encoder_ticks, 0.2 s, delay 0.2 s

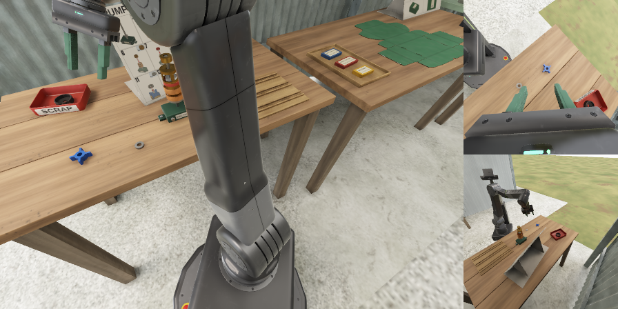R joints -56 23 57 30 102 59, 282 426 1052, -43 22 -87, 0 97 25, 56. Torso joints 267. Base. Head 11 51. Camera -95 17 1303, 62 12 -78, 20 -98 0
1408,2305,2698,2384,3209,2719,56,267,0,0,2048,2179,2629

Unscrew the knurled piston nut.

1437,2309,2638,2214,3288,2469,56,267,0,0,2048,2179,2629
